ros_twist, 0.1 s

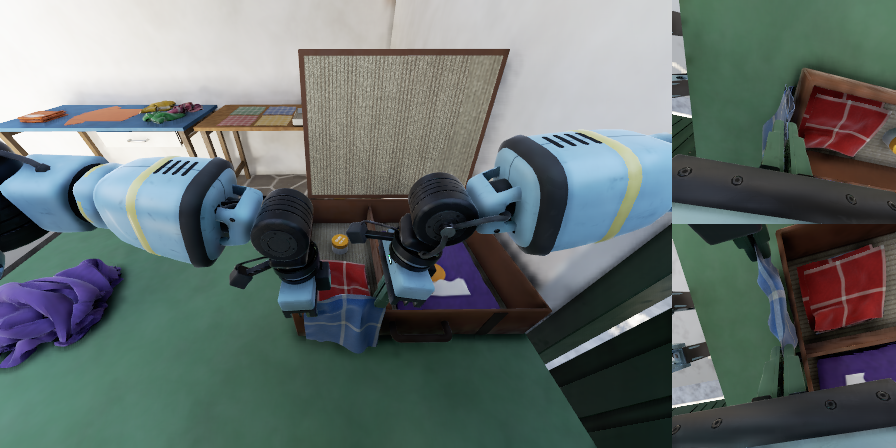R 385 -82 1007, -1 22 -98, 100 1 -1, 3. L 380 45 983, -1 -10 -100, 100 1 -1, 3. Base. Head 0 41. Camera 168 0 1378, 75 0 -66, 0 -100 0

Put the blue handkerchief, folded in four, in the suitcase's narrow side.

right_twist: {linear: {x: 0.095, y: 0.006, z: -0.044}, angular: {x: 0.00, y: 0.00, z: 0.00}}
right_gripper: {position: 0.001}
left_twist: {linear: {x: 0.078, y: 0.001, z: -0.036}, angular: {x: 0.00, y: 0.00, z: 0.00}}
left_gripper: {position: 0.005}
cmd_vel: {linear: {x: 0.000, y: 0.000}, angular: {z: 0.00}}
head: {pan: 0.00, tilt: 0.00}
